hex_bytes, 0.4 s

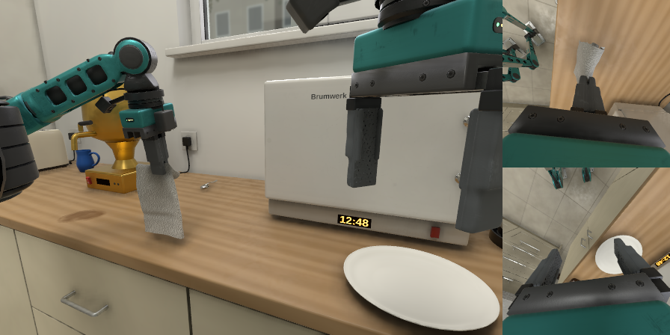R 125 66 209, 0 100 0, -33 0 94, 94. L -188 116 536, 6 99 14, 36 -16 92, 2. Camera 280, 0 22 98, 100 2 0

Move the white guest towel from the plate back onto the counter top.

80080180080080080000085F7F87FC7F77FD81CFFF
